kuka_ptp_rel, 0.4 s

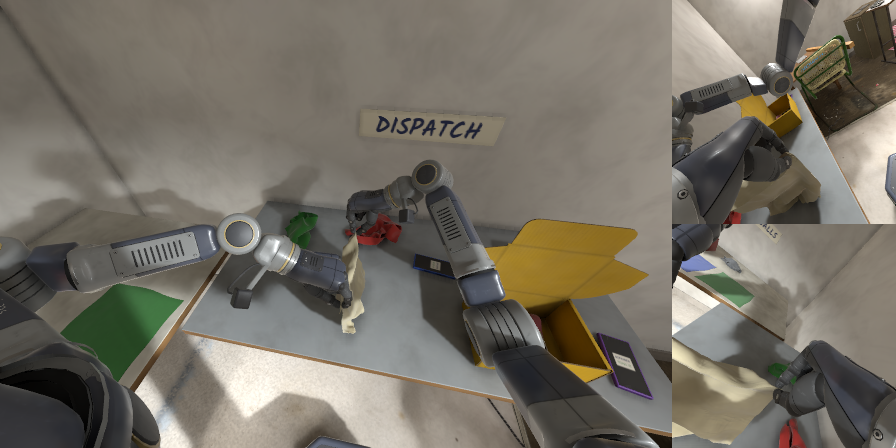R joints 1 62 -27 57 67 -83 -52, 590 50 235, 3 22 -98, 14 96 22, 0, tips 14 33 124, 17 47 124, 7 45 62, -10 43 56, -22 42 51. L joints 60 87 -96 114 121 -44 -49, 368 58 232, 2 -27 -96, -6 96 -27, 0, tips 15 -47 123, 16 -62 125, 7 -45 63, -10 -43 56, -22 -42 51. Torso joints 614. Base. Head 10 42. Camera 117 16 682, 73 13 -67, 17 -98 0

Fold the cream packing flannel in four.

R: PTP_REL {A1 -0.70, A2 4.44, A3 1.94, A4 -0.14, A5 1.99, A6 -1.88, A7 2.84}
L: PTP_REL {A1 1.31, A2 4.46, A3 7.94, A4 0.09, A5 6.20, A6 -4.63, A7 2.14}
L: GRIP(0.4)
SET_torso({t1 -2.6})
